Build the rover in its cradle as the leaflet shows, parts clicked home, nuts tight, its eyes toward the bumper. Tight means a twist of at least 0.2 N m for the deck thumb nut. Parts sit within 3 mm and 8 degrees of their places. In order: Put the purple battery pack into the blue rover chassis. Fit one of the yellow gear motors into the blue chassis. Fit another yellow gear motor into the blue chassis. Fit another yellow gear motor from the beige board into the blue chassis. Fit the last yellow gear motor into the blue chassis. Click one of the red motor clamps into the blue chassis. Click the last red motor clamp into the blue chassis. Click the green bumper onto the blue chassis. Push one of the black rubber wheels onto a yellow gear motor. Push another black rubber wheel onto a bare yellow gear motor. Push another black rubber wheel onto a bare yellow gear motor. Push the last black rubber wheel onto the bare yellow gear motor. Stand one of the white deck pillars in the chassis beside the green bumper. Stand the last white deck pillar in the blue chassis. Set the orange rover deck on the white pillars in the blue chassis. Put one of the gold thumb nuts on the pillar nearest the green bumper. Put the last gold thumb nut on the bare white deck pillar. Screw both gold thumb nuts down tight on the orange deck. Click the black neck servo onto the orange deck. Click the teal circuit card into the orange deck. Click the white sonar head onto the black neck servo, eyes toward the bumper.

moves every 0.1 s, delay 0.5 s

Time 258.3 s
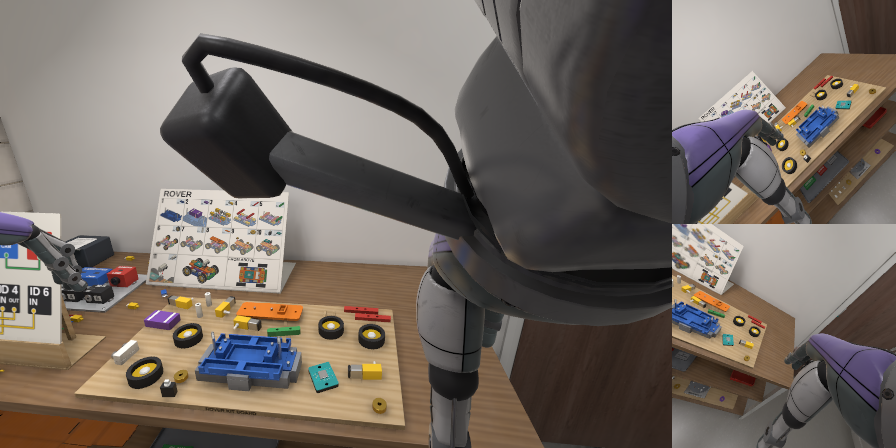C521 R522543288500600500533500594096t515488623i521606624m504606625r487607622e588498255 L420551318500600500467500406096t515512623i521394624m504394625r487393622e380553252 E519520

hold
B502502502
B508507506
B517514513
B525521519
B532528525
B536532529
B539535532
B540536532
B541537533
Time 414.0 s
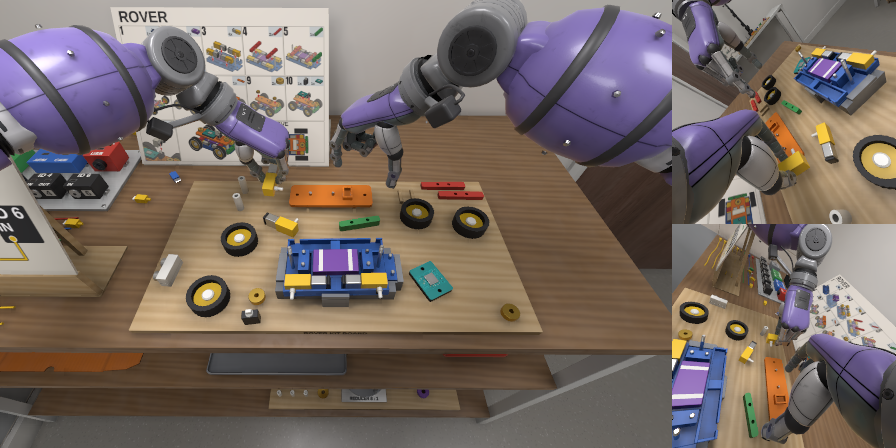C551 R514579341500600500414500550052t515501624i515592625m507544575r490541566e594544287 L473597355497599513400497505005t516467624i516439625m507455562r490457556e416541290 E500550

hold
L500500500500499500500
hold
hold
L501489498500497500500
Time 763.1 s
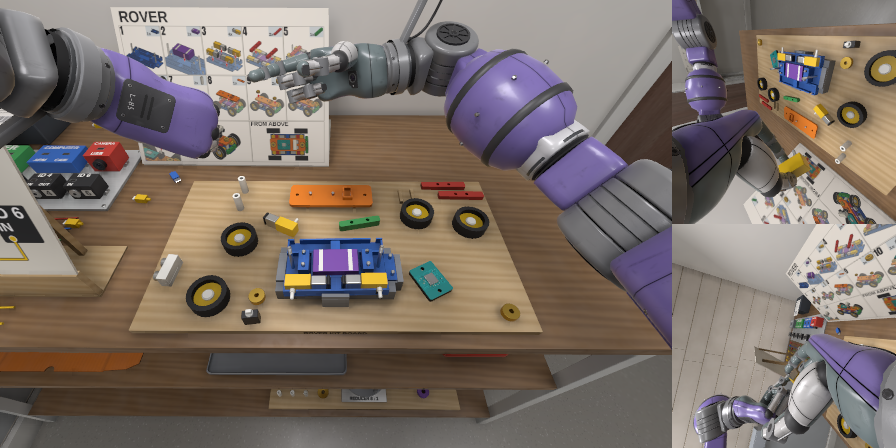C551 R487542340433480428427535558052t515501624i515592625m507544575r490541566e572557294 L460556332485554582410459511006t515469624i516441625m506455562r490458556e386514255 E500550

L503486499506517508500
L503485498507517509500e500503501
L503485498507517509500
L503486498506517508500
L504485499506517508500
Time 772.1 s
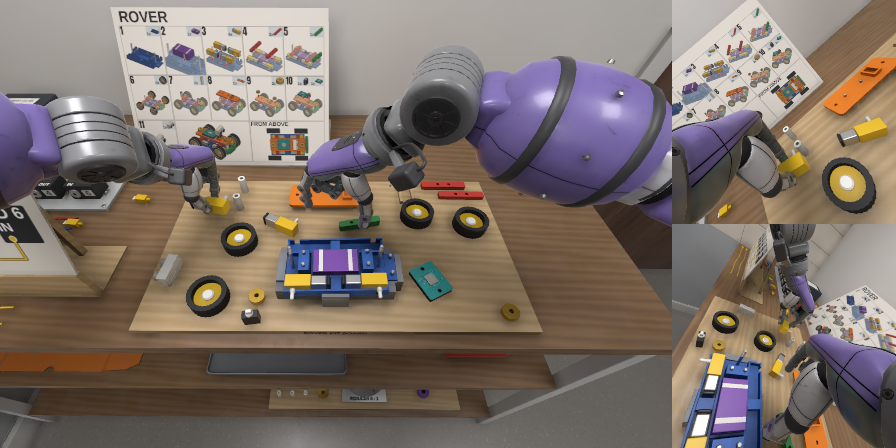C551 R503587326500600500410500544052t515501624i515592625m507544575r490541566e593548288 L447599341500600502489502401005t516468624i516441625m506455562r490457556e392525268 E500550

hold
hold
L500501500500499500500
L500502500
L500503499499500500500
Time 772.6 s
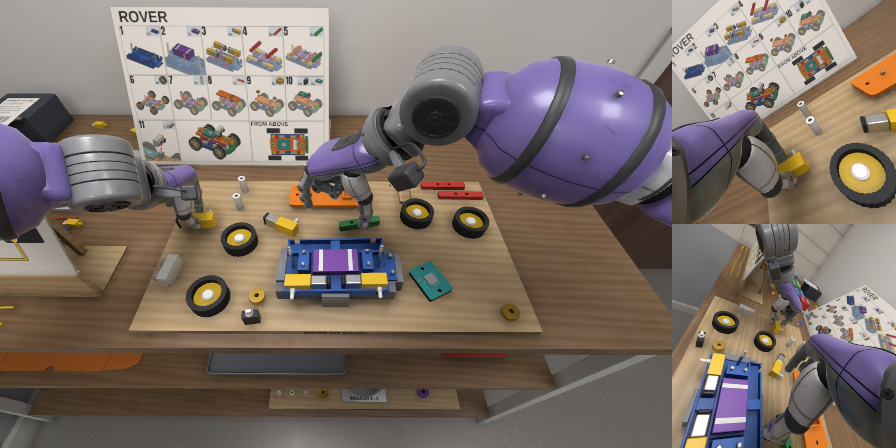C551 R503587326500600500410500544052t515501624i515592625m507544575r490541566e593548288 L441606340500600502508502400005t516468624i516441625m506455562r490457556e391528267 E500550

L500503499
L501503500
hold
hold
hold
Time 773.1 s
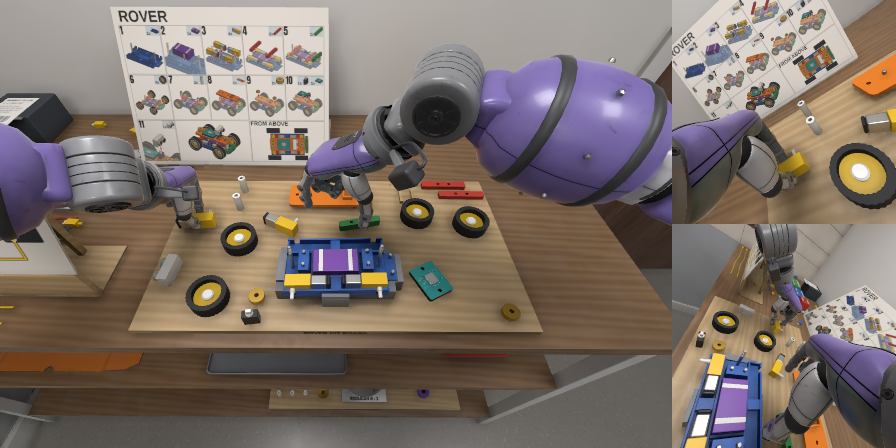C551 R503587326500600500410500544052t515501624i515592625m507544575r490541566e593548288 L441606340500600502509502400005t516468624i516441625m506455562r490457556e391528268 E500550

R500494503495502502500 Lt503480493i504521491
R500488505489503505500 Lt501493498i501507498
R500484507485504507500 Lt500501500i499500500
R500483508484505507500 Lt500501500i499499500
R500482508483505507500 Lt500501500i500498500
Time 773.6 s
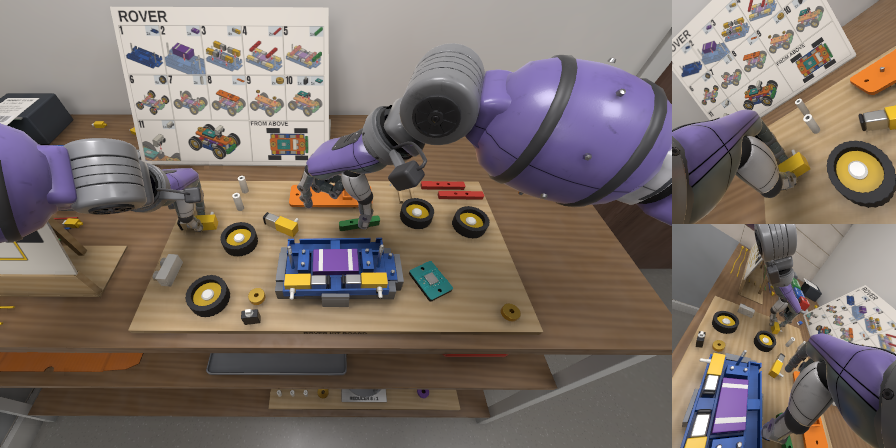C551 R503587326500600500410500544052t515501624i515592625m507544575r490541566e593548288 L442607339500600502509502400005t516468624i516441625m506455562r490457556e392528268 E500550

R500481507483505508500 L500499500t500502500i500498500
R500481506483505508500 L500498500t500505500i499494500m500500502r500501501
R500482506483505508500 L500496500t500505500i499494499r500502505
R500482507483505508500 L500494500t500503500m500501507r500503507
R501483506483505507500 L500491500499500500500i500498500m500501504r500502507
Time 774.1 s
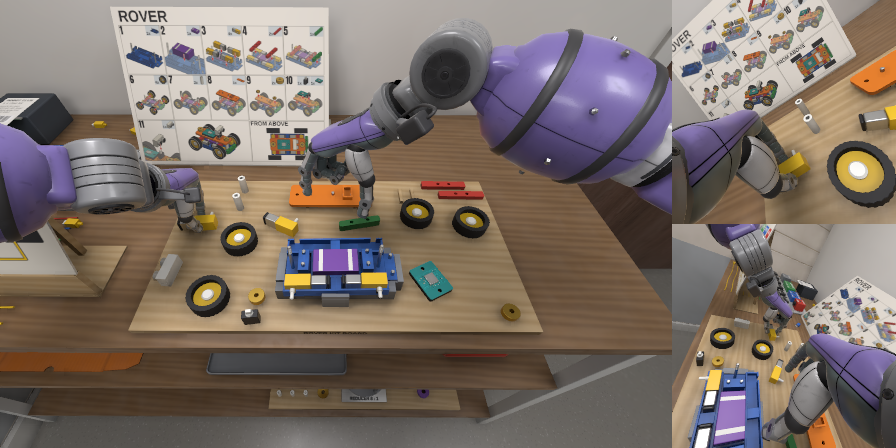C551 R502580328490597479413502549052t515501624i515592625m507544575r490541566e590547290 L442607339500600502509502400009t516471624i516439626m506455562r490457556e392528268 E500550

R501483505483505507500e494495504 L500490499499501500500m500501507r500501505
R501482506483505508500e493497504 L500489499i500499500m500500505r500500503
R500483505484505508500e494500503 L500490499499501500500m500500505r500500502
R500485505483505507500 L500492500
R501483505483505507500 L500495500m500500502
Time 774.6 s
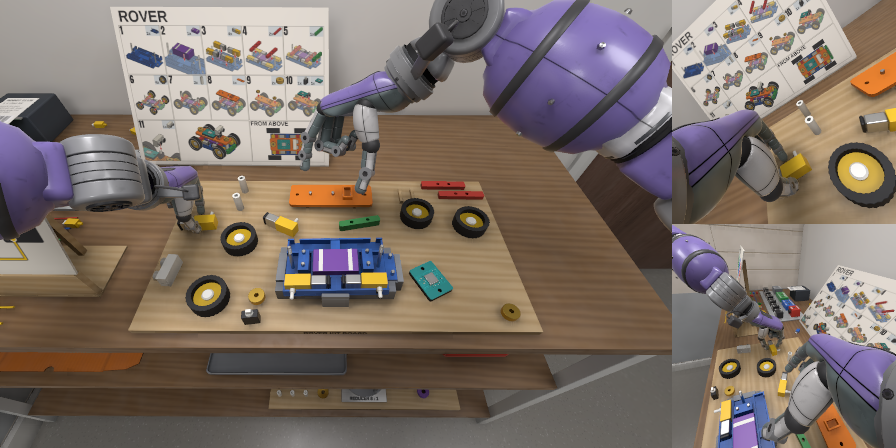C551 R502570331474584452417506556052t515501624i515592625m507544575r490541566e586547292 L442605339500600502509502400016t515475624i515432625m506456567r490459561e391527268 E500550

R500483505483504508500
R500484505483505508500
R500484505483505507500
R500484504483505507500
R500484503483505508500
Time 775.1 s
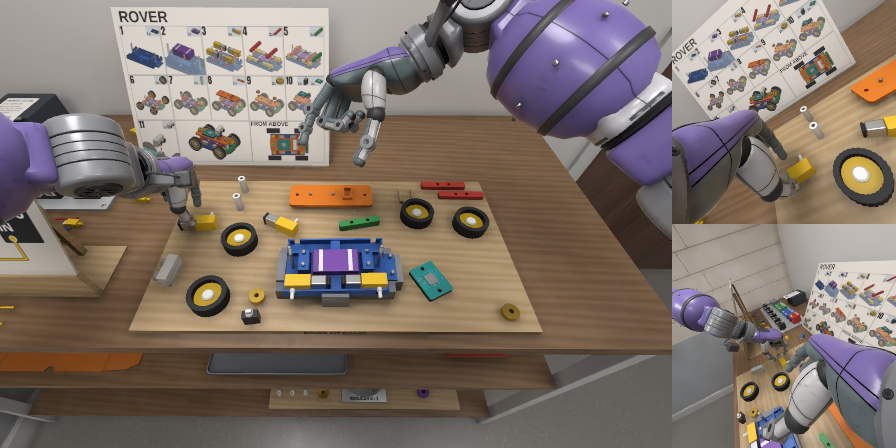C551 R502560333459561433421513560052t515501624i515592625m507544575r490541566e583546293 L442600339500600500507500400017t515475624i515430625m506457573r490460566e391526267 E500550

R500484504483505508500
R500484504484505507500
R500484503484505507500
R500485503483505508500e503504498
R500488505483505508500
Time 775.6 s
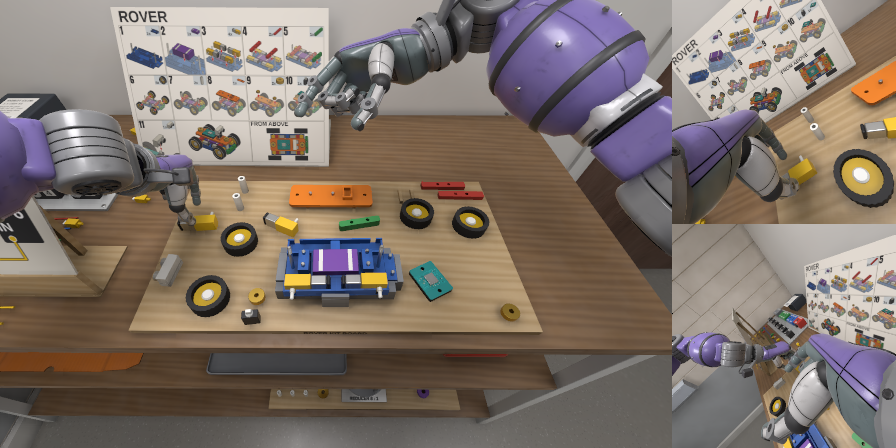C551 R501550335446532422424522562052t515501624i515592625m507544575r490541566e580548294 L442600339500600500508500400017t515475624i515430625m507457574r490460566e391525267 E500550

R499492506484505507500
R498499507486504506500
R498504507489503505500
R499505505493502503500
hold
